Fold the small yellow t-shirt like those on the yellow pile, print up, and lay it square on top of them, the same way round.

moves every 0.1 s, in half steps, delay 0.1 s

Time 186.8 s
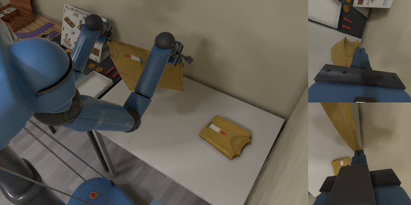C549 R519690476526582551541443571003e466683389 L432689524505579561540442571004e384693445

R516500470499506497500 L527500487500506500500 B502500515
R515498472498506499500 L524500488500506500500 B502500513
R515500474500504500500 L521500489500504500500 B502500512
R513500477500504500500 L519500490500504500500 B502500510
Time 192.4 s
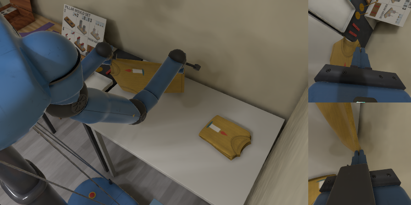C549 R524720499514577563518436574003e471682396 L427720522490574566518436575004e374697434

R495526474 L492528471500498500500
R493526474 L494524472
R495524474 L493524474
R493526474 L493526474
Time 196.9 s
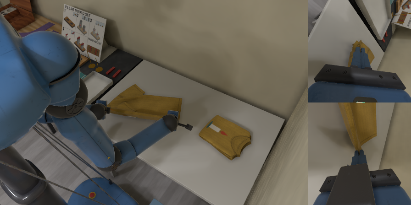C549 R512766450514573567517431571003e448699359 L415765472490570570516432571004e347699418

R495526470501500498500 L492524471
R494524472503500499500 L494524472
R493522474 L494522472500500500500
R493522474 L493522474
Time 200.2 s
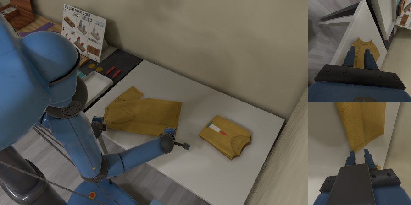C549 R507771430514571569516430569030e437699349 L413771452490568572517429569029e346699422

R496474488 L503474488
R497468490 L501478492
R498466493
R500478496 L500498500
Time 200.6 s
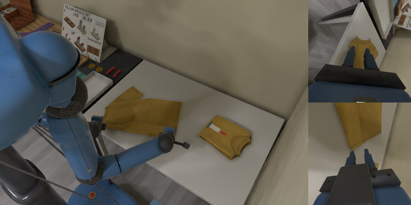C549 R507764427514571569516430569030e434699347 L413766450490568572517429569029e345698423

hold
hold
hold
R500498504 L502496505498500499500
R501494509498500499500 L505492510496500499500
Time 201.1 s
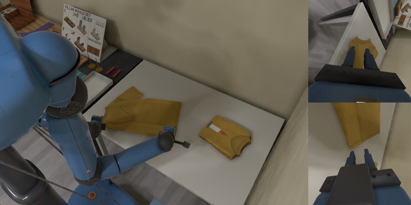C549 R507763427514571569516430569030e433699347 L413766450490568572517429569029e345698423

R503488514496500500500 L507488516496500499500
R504484517493500502500 L509486521494500500500
R504482523493500502500 L512480529492502499500
R506478528490500503503 L516476536489502500503
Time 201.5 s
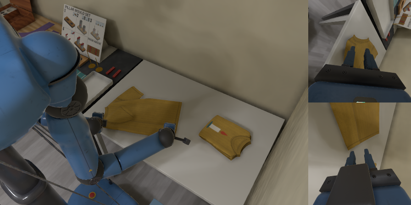C549 R507761429514573567517431571030e435699348 L414764453491570571516431571029e344698422

R508472533488500504500 L518472541487502499500
R509470538486500503500 L523468546486502499500
R509466542486500503500 L525464551486502499500
R509464542484500502500 L526462553484502498500
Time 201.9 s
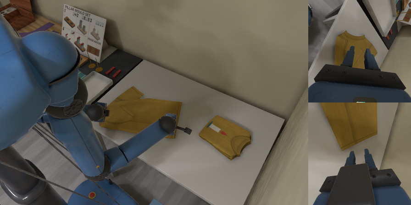C549 R509755437513579560518439577033e440699351 L419758462492578562517439578032e345698419

R509464542483500504500 L526462555484502498500
R508464544483500504500 L526462555484502498500
R510464545483500504500 L526460553483502500500
R510464545483500504500 L525460553483502500500
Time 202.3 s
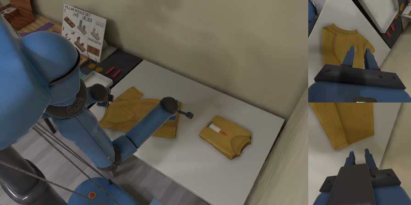C549 R511748445511585551520448583033e449698360 L424750473494584553517448584032e352699418

R509464542486498503500 L526460553484502498500
R509464542486500503500 L526460553486502499503
R508464544483500504500 L526462555485502500500
R508462544483500504503 L526462555483502500500
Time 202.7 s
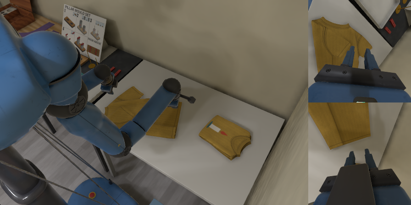C549 R513739456508592539521460589033e458695372 L431740486496591540518461590032e364699424

R509462542484500502500 L525460553484502498500
R509462542484500502500 L525460553484502498500
R509462542483500504500 L525460553483500500500
R508462544483500504500 L526458553483500500500
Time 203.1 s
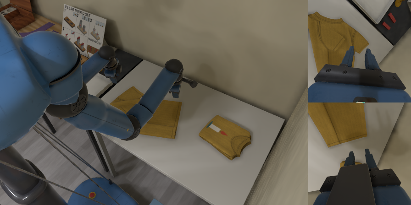C549 R516731466506596527522472594036e466689386 L436732498498596528520473594035e376696435

R510462545486500503500 L526460553484502498500
R511462543486500503500 L525460553484502498500
R508464540484500502500 L523462550484502498500
R507466537486500503500 L522464547486502499500
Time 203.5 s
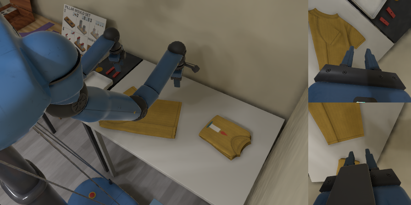C549 R518724474504599517522483596036e473678401 L441724509498599517520484597035e388689449

R507470533488500504500 L520468542487502499500
R506472528490500503503 L517470534487502499503
R504476523491500501500 L513476527490502498500
R504482517493500502500 L511480521494500498500
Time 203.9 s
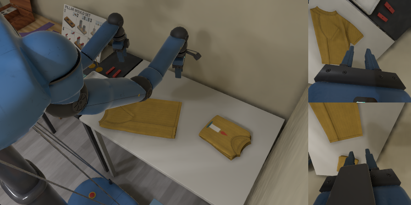C549 R519716483501600505523495597036e478666412 L447716520499600504522496597035e395680461

R504486512496500500500 L509486516496500499500
R501490509 L505490510496500500503
R500494504500500500500 L502494505
hold
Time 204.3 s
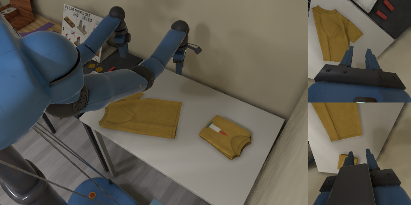C549 R520713487500600501523499597039e479659417 L449713524500600500522500597038e398676466

hold
hold
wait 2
R498502499 L500502500
R500510500e499506502 L500508500e498510499
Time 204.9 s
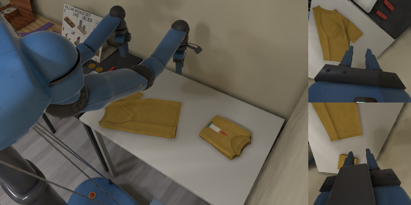C549 R520713487500600501523499597039e480658417 L449713524500600500522500597038e398675466

R500520500e501518503 L498518499e498522499
R500528500e501530503 L498530499e500532500
R500536500e499536502 L500538500e500538500
R500544500e500538500 L500546500e499542497
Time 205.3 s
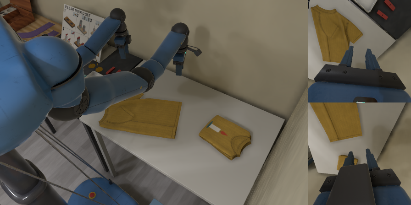C549 R520717487500600501523499597039e480662417 L449717524500600500522500597038e398679466

R500546500e500538500 L500546500e499542497
R498544499e500538500 L500544500e499542497
R498540499e500538500 L500540500e500540500
R499536497e500538500 L501536498e500540500
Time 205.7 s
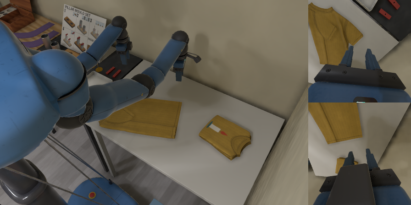C549 R520727487500600501523499597039e480671417 L449727524500600500522500597038e398688466

R501536498e500538500 L500536500e500540500
R500538500e501538503 L500536500e500540500
R500540500e499538502 L500538500e500542500
R500538500e499538502 L500538500e500542500
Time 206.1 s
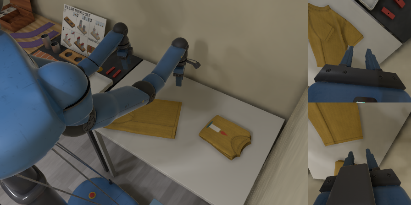C549 R520735487500600501523499597039e480680417 L449735524500600500522500597038e398697466

R498538499e500540500 L498540499e498542499
R498536499e500538500 L498538499e500540500
R498536499e500536500 L500536500e500538500
R501538498e502536501 L500536500e500538500
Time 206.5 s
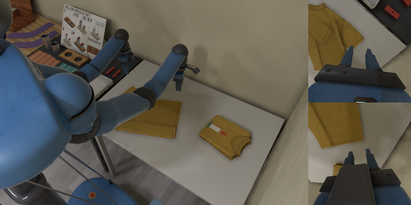C549 R520745487500600501523499597039e479689417 L449745524500600500522500597038e398706466

R501538498e502536501 L501536498e500540500
R500536500e499538502 L501538498e500540500
R500536500e499538502 L500538500e500540500
R500538500e499538502 L500538500e500540500
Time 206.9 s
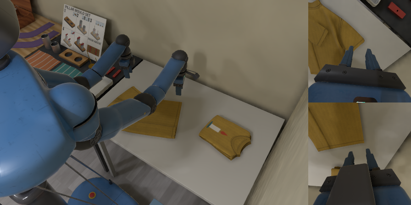C549 R520752487500600501523499597039e480697417 L449752524500600500522500597038e398714466

R498538499e500538500 L500538500e500540500
R498536499e500538500 L498536499e500540500
R500538500e500538500 L498536499e500540500
R501536498e501538503 L500536500e500540500
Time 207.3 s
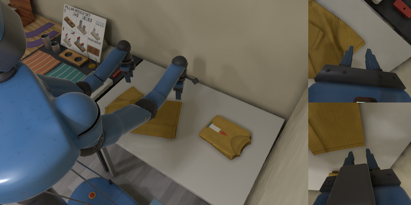C549 R520762487500600501523499597039e479706417 L449762524500600500522500597038e398723466

R501530498e502538501 L500530500e502538501
R500522500e499532502 L500520500e502532501
R498510499e499516502 L500510500e500518500
Re499502502 Le500506500
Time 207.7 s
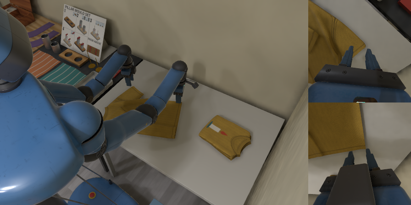C549 R520769487500600501523499597039e480714417 L449768524500600500522500597038e398731466

hold
hold
R500502500
L500502500
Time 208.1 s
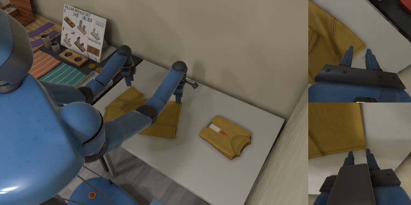C549 R520769487500600501523499597039e480714417 L449769524500600500522500597038e398731466

R500504500 L500504500
R500508500 L501508498
R498514499 L501514496
R498520499498500499500 L501522496
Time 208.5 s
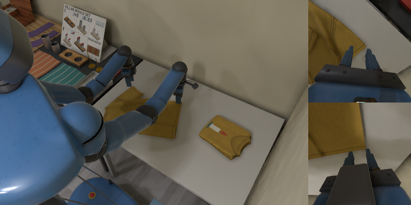C549 R520770487500600501523499597039e480714417 L449770524500600500522500597038e398731466

R498526499 L503526497
R500526500 L503528497
R500526500 L503528499
R498526499499500502500 L501526496
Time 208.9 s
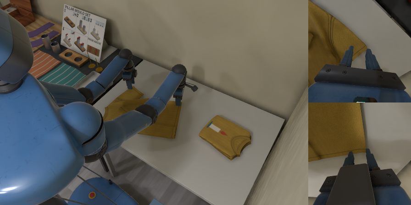C549 R520775487500600500523500597039e479714417 L449775523500600500522500597038e398732465

R498522499 L501522496
R500516500 L501518498
R500512500 L502512501
R500508500 L501508498
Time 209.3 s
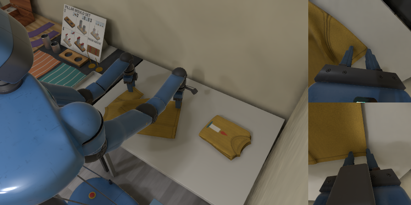C549 R520780487500600500523500597039e480713418 L450780523500600500522500597038e397733464

R500508500 L501508498
R500508500 L500508500
R499508497500500500497 L500508500
R498508499 L500508500502502501497
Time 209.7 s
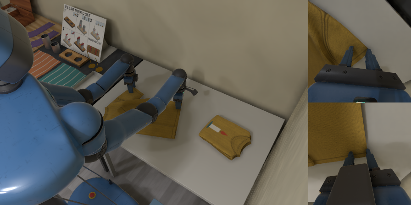C549 R520782487500600500523500597039e480712419 L450782523500600500522500597038e397733464

R500508500 L498508499
R500508500 L498508499500500500500
L500508500498500499496
hold
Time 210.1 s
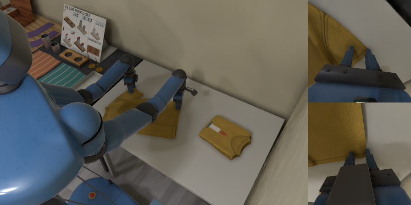C549 R520783487500600500523500597036e480712419 L450783523500600501523499597036e397733464

L500508500499500502503
hold
R500508500500500500503
hold
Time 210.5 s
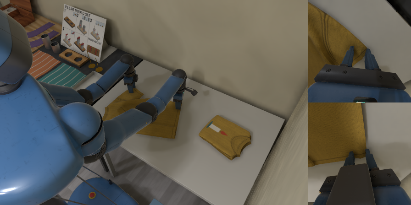C549 R520783487500600500523500597036e480712419 L450783523500600500523500597035e397733464

hold
hold
R500508500500500500493 L500508500500500500494
hold
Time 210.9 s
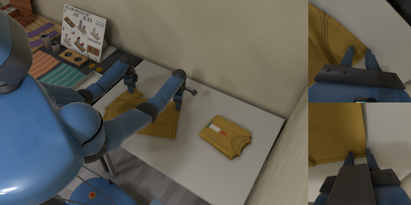C549 R520783487500600500523500597039e480712419 L450783523500600500523500597038e397733464

hold
hold
hold
hold
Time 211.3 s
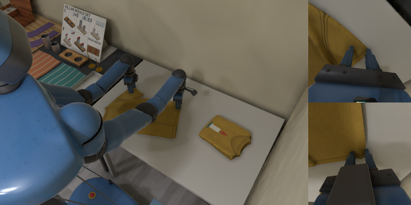C549 R520783487500600500523500597032e480712419 L450783523500600500523500597032e397733464

hold
hold
R500508500499500502496 L498508499500500500496
R499508497
R500508496500500500490 L499508497499500502494
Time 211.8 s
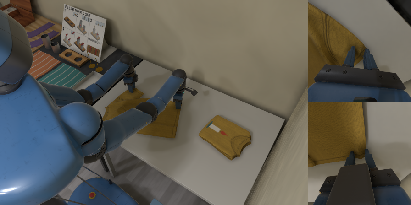C549 R520783487500600500523500597032e480712419 L450783523501600501523499597028e397734464

R498508495500500500490
R498508495500500500490 L499508497499500502496
R498508495500500500495 L497508497
R498508495499500502490 L498508495500500500495
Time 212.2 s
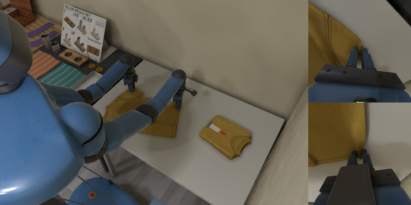C549 R520783486500600500523500597018e480714418 L450783523500600501523499597018e397734464

R500508496499500502496
R500508496500500500497 L499508497497500501496
R498508493 L499508497
R498508493499500502493 L499508497500500500497
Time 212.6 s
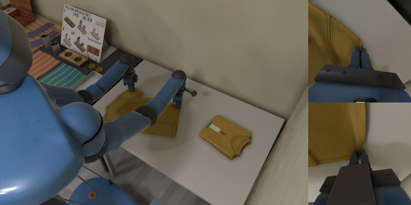C549 R519783485500600500523500597014e479715417 L450783522500600500523500597009e397734463

R498508493 L498508495
hold
R498508493 L500508496
L498508495
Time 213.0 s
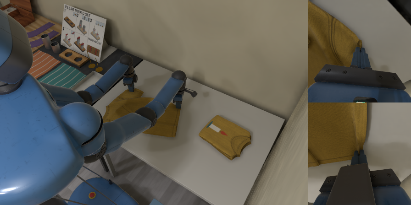C549 R519782484500600500523500597005e479717416 L450783522501600501523499597004e396735463

R498508493 L498508495
hold
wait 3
R499506497 L499504497
R499504497 L500502496
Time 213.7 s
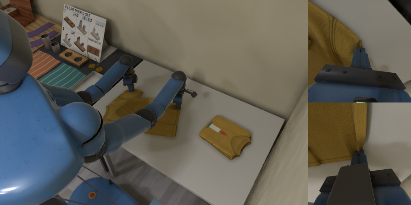C549 R519783483500600500523500597005e479718415 L449783521501600501523499597004e396735462

R499502497500500500500 L499496497
R499500497 L499490497502500501495
R499496497503500499500 L499484497
R499492497 L500478496503500499500
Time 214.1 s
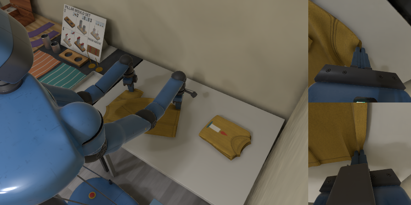C549 R519782483500600501523499597005e478719414 L449782521500600501523499597004e396736462

R499488497503500499500 L500474494504500500500
R501486498505500498500 L498474493504500500500
R501488498507500498500 L497472492505498498500
R499490497506500500500 L497470490507498498500
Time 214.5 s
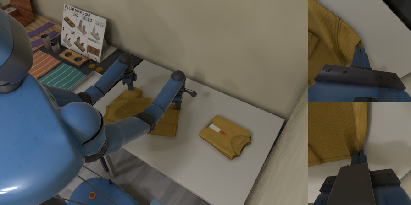C549 R519780483501600504523496597005e477722412 L449776519501600504523496597002e396736461

R499488497507500498500 L496470488507500498500
R500490496507500498500 L497472486507500498500
R500492496509500499500 L496472483509500499500
R500490496510500497500 L497472480510500497500
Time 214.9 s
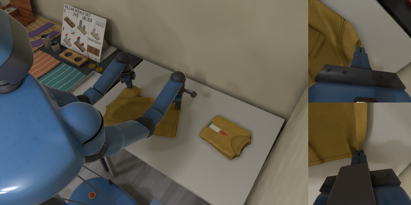C549 R519778482502600509523491597005e476726409 L448770517502600509523490597002e394738458

R498492495510500497500 L494474476510500497500
R498492495511500498500 L494474476511500498500
R500492494512500496500 L494476476511500498500
R498492493512500496500 L492478476511500498500
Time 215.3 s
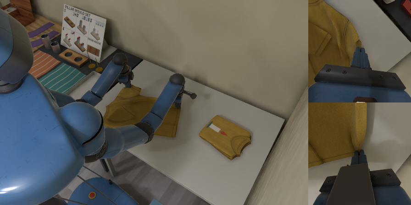C549 R518776481504599517522483596005e474730405 L448764512504598517523482596002e393741453

R498494495511500498500 L493482474512500496500
R498494493511500498500 L494482472514500497500
R498494493514500497500 L493484469514500497500
R497494490514500497500 L493484467512500496500
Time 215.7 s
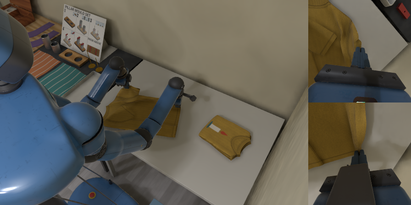C549 R518774480506596526522474594005e472735400 L446759506506596527522472594002e390745447

R497496490512500496500 L493486467511500498500
R498496493512500496500 L492492467511500498500
R498498493512500496500 L491496468511500498500
R497500492511500498500 L493498469511500498500
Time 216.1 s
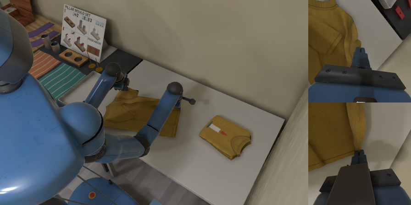C549 R518773478509593535521464591005e469740394 L444757499509593536521463590002e386748440

R497500490511500498500 L493500467511500498500
R499500491512500496500 L493502467512500496500
R498500493511500498500 L492502471510500497500
R498498493509500499500 L492502476509500499500
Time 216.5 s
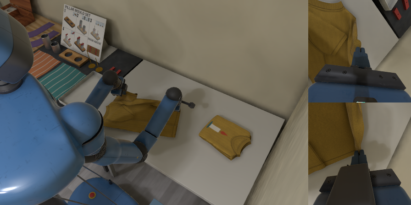C549 R517774476511589544520455587005e467744388 L443757492511589544521455587002e381751434

R498500495507500498500 L495502479507500498500
R499500497505500498500 L496500483505500498500
R499500497504500500500 L496500488504500500500
R499500497 L498500493503500499500
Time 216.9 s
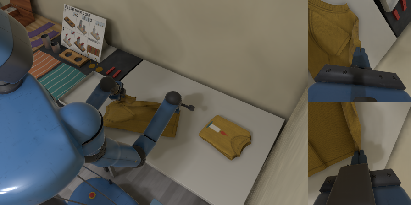C549 R517774475511587548520450585005e465745385 L442757488511587549520450584002e377753430

L500500496
hold
hold
hold
L500500500
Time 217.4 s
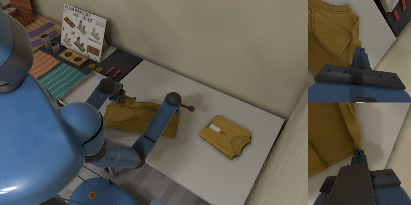C549 R517774475511586550520449584005e465746384 L441757486512586550520449584002e376753429

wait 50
R501498498503500499500 L500502496503500499500
R499500497 L499504491504500500500
R498500495505500498500 L497506486506500500500
R498500493507500498500 L494508483507500498500
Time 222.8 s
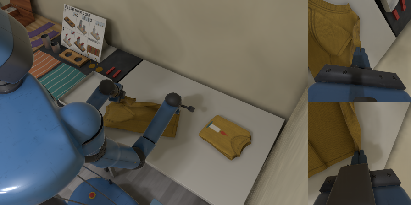C549 R517774475512585551519448583005e464746384 L441758485512585551520447583002e375753428

R497502490509500499500 L492512476508500497500
R497502490510500497500 L493514474510500497500
R497504490510500497500 L494518472510500497500
R498504493510500497500 L492520471510500497500
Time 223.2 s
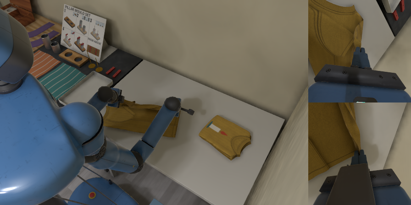C549 R517774473513583555519444580005e462748379 L440760481513582555519443580002e368754424

R497506490510500497500 L494522472510500497500
R497504490510500497500 L496522473510500497500
R498506493510500497500 L493524474509500499500
R498506493509500499500 L492524476509500499500
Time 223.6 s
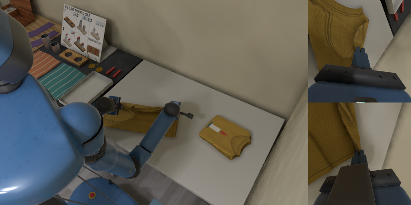C549 R516775471515577562517437575005e459750375 L439765474515577562517436575002e360755421

R498506493507500498500 L495522479507500498500
R498504495507500498500 L497522481505500498500
R498506495 L496522483505500498500
R500506496503500499500 L495518485
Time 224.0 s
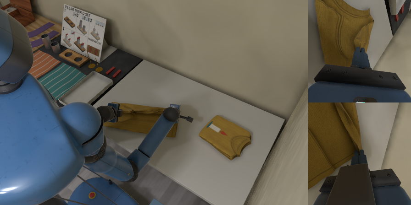C549 R516776470515574566517433572005e457752371 L438769470515574566517432572002e354755420

R500504496505500498500 L496516488503500499500
R500504496 L498516489504500500500
R499504497 L499512491
R499502497 L498508495
